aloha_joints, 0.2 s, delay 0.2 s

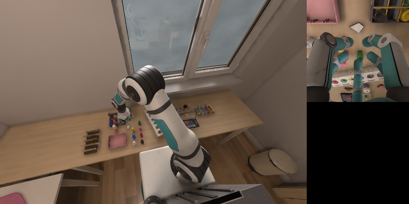R joints -36 37 106 0 37 90, 484 304 139, 0 0 -100, 58 -82 0, 38, tips 0 -27 147, 26 -8 146, 16 22 147, -16 22 147, -26 -9 147. Torso joints 746. Base. Camera 17 174 907, 62 -14 -77, -21 -98 0
[-0.620, 0.647, 1.849, -0.003, 0.642, 1.575, 0.24, 0.000, -0.027, 0.147, 0.026, -0.008, 0.146, 0.016, 0.022, 0.147, -0.016, 0.022, 0.147, -0.026, -0.009, 0.147, 0.746, 0.000, 0.000, 0.000]

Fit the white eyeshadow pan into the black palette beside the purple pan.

[-0.626, 0.768, 1.813, -0.004, 0.557, 1.582, 0.25, 0.000, -0.028, 0.147, 0.026, -0.008, 0.147, 0.016, 0.022, 0.147, -0.016, 0.023, 0.146, -0.027, -0.009, 0.147, 0.746, 0.000, 0.000, 0.000]
